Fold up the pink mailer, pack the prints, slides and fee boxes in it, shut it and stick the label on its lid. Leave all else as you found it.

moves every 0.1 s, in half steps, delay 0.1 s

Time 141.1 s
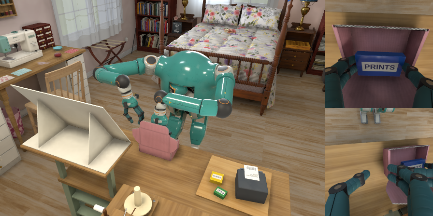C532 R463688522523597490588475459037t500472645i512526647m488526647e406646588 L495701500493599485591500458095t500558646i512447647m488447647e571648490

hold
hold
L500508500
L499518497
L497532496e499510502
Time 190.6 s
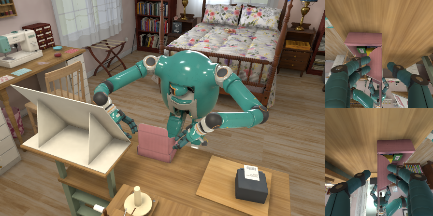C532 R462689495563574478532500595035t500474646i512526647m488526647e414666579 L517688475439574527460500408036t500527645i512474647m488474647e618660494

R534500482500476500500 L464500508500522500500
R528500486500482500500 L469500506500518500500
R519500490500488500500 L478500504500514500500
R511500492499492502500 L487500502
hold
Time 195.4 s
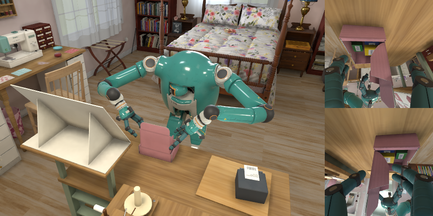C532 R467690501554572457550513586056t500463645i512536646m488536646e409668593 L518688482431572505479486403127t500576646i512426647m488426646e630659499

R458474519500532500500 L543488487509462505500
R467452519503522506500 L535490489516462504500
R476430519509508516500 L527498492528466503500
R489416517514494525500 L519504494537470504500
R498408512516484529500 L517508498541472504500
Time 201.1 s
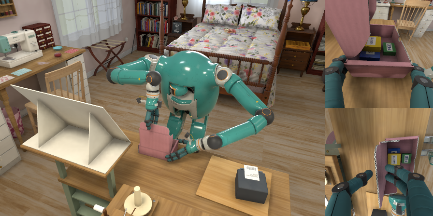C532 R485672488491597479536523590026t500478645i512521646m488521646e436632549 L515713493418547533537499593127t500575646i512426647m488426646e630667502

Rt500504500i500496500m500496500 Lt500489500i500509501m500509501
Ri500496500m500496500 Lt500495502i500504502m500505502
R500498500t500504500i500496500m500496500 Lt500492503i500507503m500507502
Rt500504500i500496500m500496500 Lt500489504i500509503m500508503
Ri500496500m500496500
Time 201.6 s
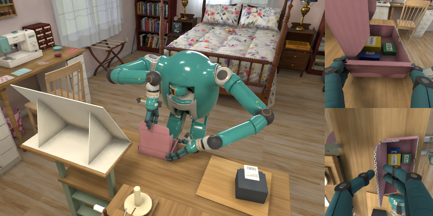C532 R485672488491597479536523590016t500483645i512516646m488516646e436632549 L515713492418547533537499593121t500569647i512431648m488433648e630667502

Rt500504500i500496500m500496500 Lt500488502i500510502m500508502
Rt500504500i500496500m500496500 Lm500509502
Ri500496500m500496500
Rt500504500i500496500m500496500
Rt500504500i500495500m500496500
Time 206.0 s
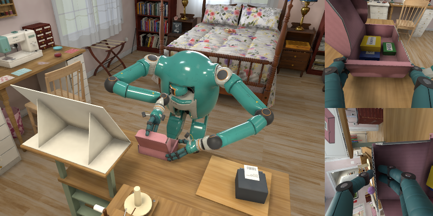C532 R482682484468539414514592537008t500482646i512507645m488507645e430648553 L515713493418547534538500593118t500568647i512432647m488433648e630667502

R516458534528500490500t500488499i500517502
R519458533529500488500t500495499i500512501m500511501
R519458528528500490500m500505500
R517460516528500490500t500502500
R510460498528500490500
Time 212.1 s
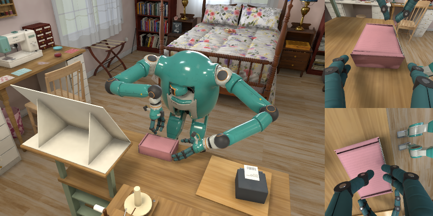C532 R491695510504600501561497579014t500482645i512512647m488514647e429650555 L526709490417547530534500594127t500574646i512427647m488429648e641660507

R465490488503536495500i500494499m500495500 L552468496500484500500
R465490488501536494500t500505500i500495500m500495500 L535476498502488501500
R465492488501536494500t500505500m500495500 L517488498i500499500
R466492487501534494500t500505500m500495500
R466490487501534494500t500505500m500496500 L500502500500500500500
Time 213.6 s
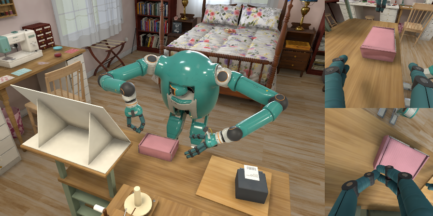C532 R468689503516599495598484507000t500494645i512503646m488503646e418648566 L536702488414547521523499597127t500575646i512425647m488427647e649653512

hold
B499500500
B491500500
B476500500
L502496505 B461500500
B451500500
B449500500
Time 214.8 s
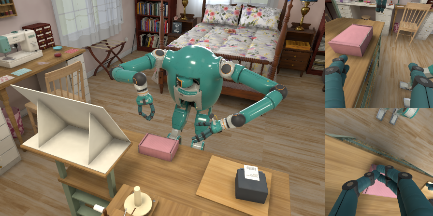C532 R480688532516599494599485508000t500494645i512503646m488503646e430648594 L549702517414547521523500597127t500575646i512425647m488427647e661653540

hold
hold
hold
hold
hold
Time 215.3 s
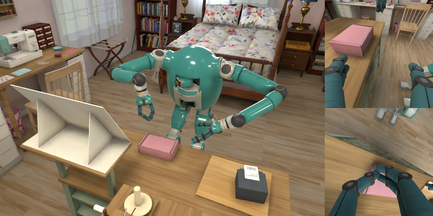C532 R480689530516599495598484508000t500494645i512503646m488503646e430648594 L548702516414547521523500597127t500575646i512425647m488427647e660653540

hold
hold
hold
hold
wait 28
L507496495496498495500t500493500i500508500m500507500
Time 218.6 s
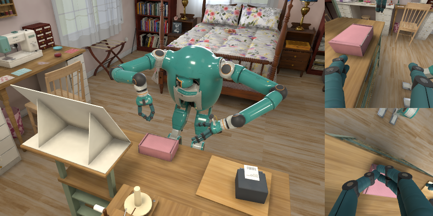C532 R480689530516599495598484508000t500494645i512503646m488503646e430648594 L548702516414547521523499597127t500575646i512425647m488427647e660653540

L516492488491496491500t500489500i500513500m500511500
L526486480483494484500t500490499m500510499
L537480474476492481500t500492499i500510499m500510499
L543478471474490477500t500494499i500510499m500510499
L544476469473488474500t500494500i500511500m500511500
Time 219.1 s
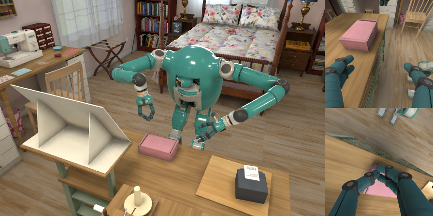C532 R480689530516599495598484508000t500494645i512503646m488503646e430648594 L554700512419558511520509598106t500563646i512440647m488439647e663643541

L544476469473490474500t500494500i500512500m500512500
L545478467473490474500t500493500i500512500m500512500
L545478467471488473500t500492500i500512500m500512500
L544478469471488473500t500492500i500512500m500512500
L545478467471490473500t500491500i500512500m500512500
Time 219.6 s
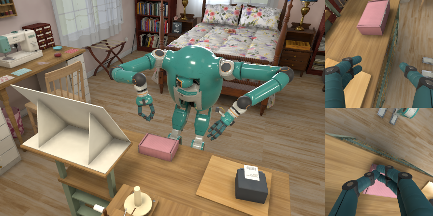C532 R480689530516599495598484508000t500494645i512503646m488503646e430648594 L566694502436575485514531594079t500553646i512457647m488457646e666629547

L546480465472490476500t500491500i500512500m500512500
L546486461470488479500t500491500i500512500m500512500
L547496455468488483500t500490500i500512500m500512500
L549506447465490488500t500488500i500505500m500505500
L552512441463492494500t500488500i500504500m500505500
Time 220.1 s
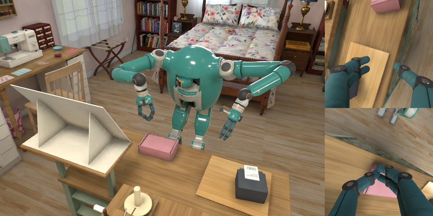C532 R480689530516599495598484508000t500494645i512503646m488503646e430648594 L580690489456577454513556582045t500538646i512476647m488476647e668622553

L551516439460492494500t500488500i500502500
L552516437460490494500t500498499i500504499m500503499
L552518437462490495500t500495498i500506498m500506498
L551518439462492495500t500498500i500501500m500501500
L548516440462492495500t500493499i500503500m500503500
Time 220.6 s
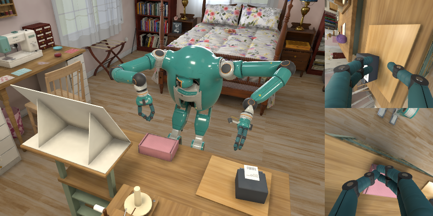C532 R480689530516599495598484508000t500494645i512503646m488503646e430648594 L593694473463560429510579561030t500527645i512480646m488480646e669624553

L545514442463492496500t500490498i500505499m500505499
L533510456471494498500t500498501i500498501m500498501
L521506473482496500500i500496501
L511502488491498500500
Lt500502500
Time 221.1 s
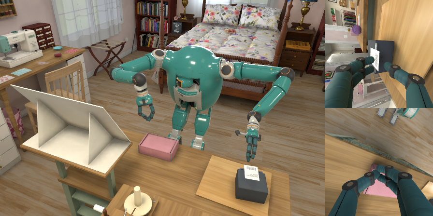C532 R480689530516599495598484508000t500494645i512503646m488503646e430648594 L604697460469538413509592537024t500521646i512480647m488481647e669633550

Lm500499500
hold
hold
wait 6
L499502493t500498500i500501500m500501500
L497506485t500496499i500503499m500503499
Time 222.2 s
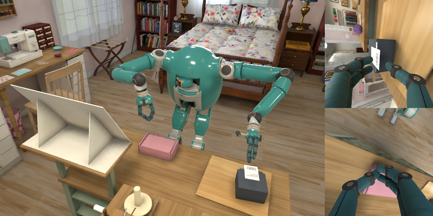C532 R480689530516599495598484508000t500494645i512503646m488503646e430648594 L604698459469537412509593537026t500522645i512479647m488479647e669633550

L494508477t500497500i500504500m500504500
L493510471t500498499i500503499m500503499e491518484
L493508471t500493498i500506498m500506498
L494504474t500499500i500501500m500501500
L496504482t500496499i500503499m500503499
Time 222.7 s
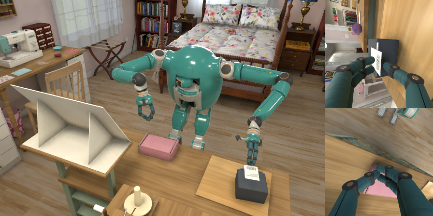C532 R480689530516599495598484508000t500494645i512503646m488503646e430648594 L602699452469537412509593536015t500516644i512485645m488485645e667637547

L497502489t500502501i500499501m500499501
Lt500499500i500501500m500501500
Lt500496499i500503499m500503499
Lt500501500i500499500m500499500
Lt500503501i500498501m500498501
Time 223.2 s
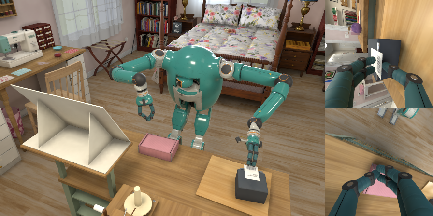C532 R480689530516599495598484508000t500494645i512503646m488503646e430648594 L602700450469537413509593537011t500514644i512486645m488486645e667639546

hold
Lt500502501
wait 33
R497500496501504498500 Lt500496500i500505500m500505500
R496500491502510496500 L501500498
R492500485502518492500 Lt500496500i500505500m500505500
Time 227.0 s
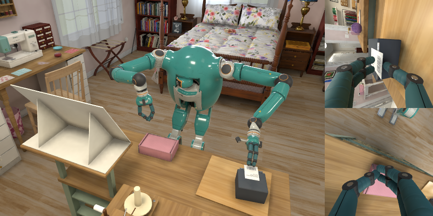C532 R480689530516599495599484506000t500494645i512503646m488503646e430648594 L602700450469537412509593537016t500517645i512484647m488484647e667639546

R488500480503524490500 Lt500496500i500505500m500505500
R485502476504526488500 Lt500496500i500505500m500505500
R486502475504528488500 Lt500496500i500505500m500505500
R486502475504530488500 Lt500496500i500505500m500505500
R486502475505530487500 L500498500t500496500i500504500m500504500
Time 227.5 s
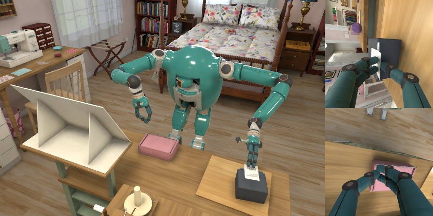C532 R476689524525597493595474481000t500494645i512503646m488503646e431649593 L602700450469537412509593537001t500510645i512493647m488493647e667639546

R486502475505530487500 L500494500t500498501i500501500m500501500
R486500475504530488500 L499488502t500497498i500503498m500503498
R486500475504528488500 L500480504t500493496i500506497m500506497
R485502476504528488500 L500472509t500490495i500508496m500509496
R485502476504530488500 L497466514m500507497
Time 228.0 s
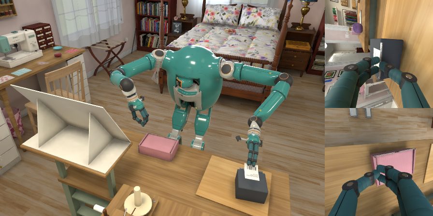C532 R473689517533594489584466458000t500494645i512503646m488503646e431651593 L602697451469537412509593536000t500509645i512495646m488494646e667637546

R485500476504530488500 L490466522501502498500t500493497
R486502475504530488500 L469472529t500495497i500505498m500504498
R488502476504528488500 L444480536503502499500
R486502475505528487500 L425490542503502499500
R485500476505530487500 L414496547503504499500t500494498m500503499
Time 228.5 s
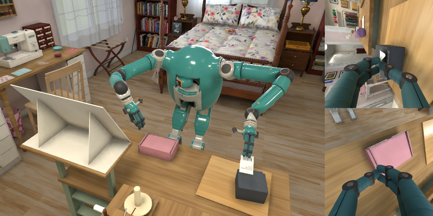C532 R470690511539591483565460435000t500494645i512503646m488503646e432653592 L595689458469539413510592538000t500508644i512495646m488496646e667632548

R485502476504530488500 L408498548504504500500e475532466
R486502475504528488500 L407498548504504500500e469534461
R488502476504528488500e502498496 L407500548503504499500e460542456
R489502478503526490500 L408500548504504497500
R491498484501520494500 L408496548504504497500
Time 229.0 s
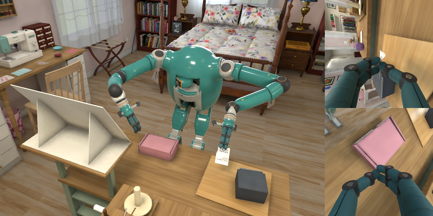C532 R466691504543587475539457419000t500494645i512503646m488503646e433654591 L571689471466542416512591540000t500508645i512495646m488495646e660642538

R494502490503512495500 L408500548504502500500
L407500546504502500500e423548452
R499498497500502500500 L407502543504504500500e415542455
R500500500 L405504542503504499500e408542460
L405504542503502499500e401542465
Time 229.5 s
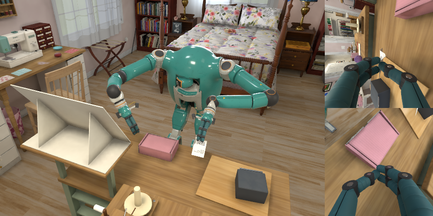C532 R465690501544585472529457414000t500494645i512503646m488503646e433654591 L545689484464545419515589543000t500508645i512495646m488495646e641655526

L404504539503502499500e397536472
L404506539503504499500e396532478
L402506538503504499500e394526486
L404506539504502500500e395524494
L409504538504502500500e400518501
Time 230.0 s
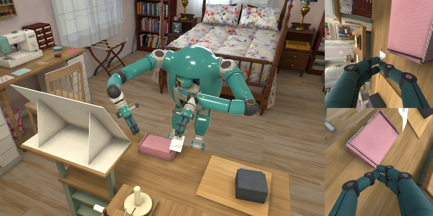C532 R464690501543585472529457414000t500494645i512503646m488503646e433654591 L519690496462548421517588545000t500508645i512495646m488495646e612665519

L413510535e406516506
L423508529500502500500e419510511
L436510527500502500500e434508512
L454508518
L472508510
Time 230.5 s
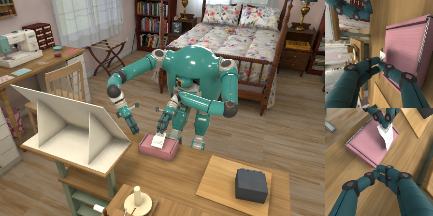C532 R464690501544585472529457414000t500494645i512503646m488503646e433654591 L495692506461549422518587546000t500508645i512495646m488495646e586669522

L488502505
hold
hold
L500500500
hold
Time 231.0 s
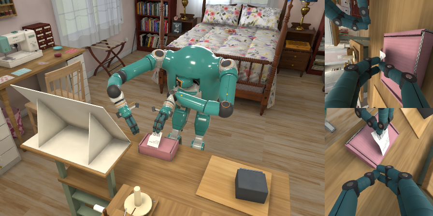C532 R464690501544585472529457414000t500494645i512503646m488503646e433654591 L493693507461549422518587546000t500508645i512495646m488495646e585669522

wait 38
R509502496 L500502500
R520506492 L501504503
R533514486 L502506505
R544518481 L501510507
R554520479 L500514504
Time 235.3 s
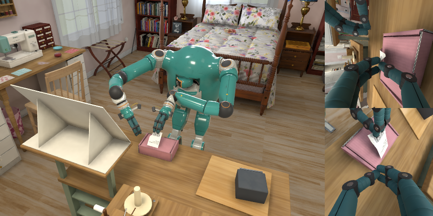C532 R470692499544585472529457415000t500494645i512503646m488503646e437655588 L493694508461549422518587546000t500508645i512495646m488495646e585670523

R554520479 L501518503
R552524483 L501520503
R548526487 L499518502
R539526491 L498514499
R531528496 L500510500t500493497
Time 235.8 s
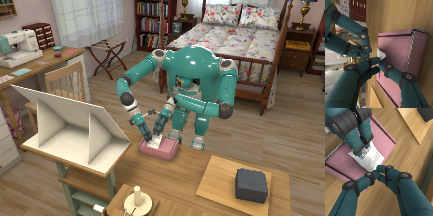C532 R483698494543586472529457415000t500494645i512503646m488503646e442658583 L493698508461549422518587546000t500508645i512495646m488495646e585672524

R521526500
R513524500
R506520501
R502518501
R500514500t500502499i500497499m500497499
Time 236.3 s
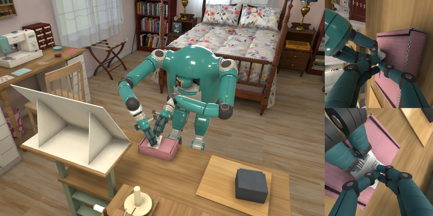C532 R488704494543585472529457415000t500494645i512503646m488503646e445662582 L493699508461549422518587546000t500508645i512495646m488495646e585673524

R500516500t500506497i500495497m500495498
Rt500508496i500492496m500493497
R497516501503500499500
Rt500508496
Ri500494497
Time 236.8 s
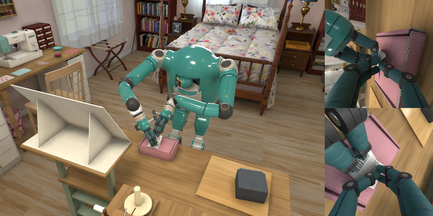C532 R488705493544585470529456415000t500495644i512502646m488502645e444662582 L493699508461549422518587546000t500508645i512495646m488495646e585673524

Lt500495498i500503499m500503499
Lt500498499i500501499m500501499
Lt500501500i500499500m500499500
Lt500502500i500498500m500498500
Rt500502499i500498499m500498500 Lt500504500i500497500m500497500
Rt500500501i500499500m500499500 Lt500505500i500495500m500495500
